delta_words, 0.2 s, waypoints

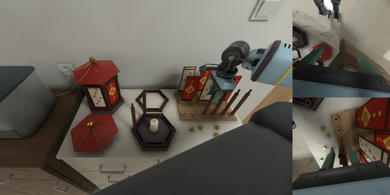R 305 419 416, 0 100 0, 1 0 100, 41. L -299 206 48, 0 100 0, -92 0 -39, 110. Base. Head -23 46. Camera 578, 0 72 70, 100 0 0

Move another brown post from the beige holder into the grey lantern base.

R right 2 ccw 1 L away 1 tipaway 0 B500500500 E505500
